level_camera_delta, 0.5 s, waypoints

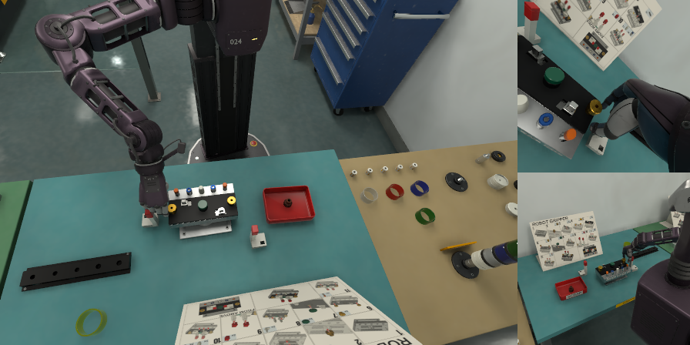R -180 651 276, 0 100 0, 19 0 -98, 16, tips 14 20 104, 13 61 106, 5 37 62, -8 34 55, -18 33 50. Base. Camera 749, 9 85 52, 99 -10 0

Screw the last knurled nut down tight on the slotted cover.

R516501494500473500498t500500500i500497499m500500500r500500500l500500500 B500500499
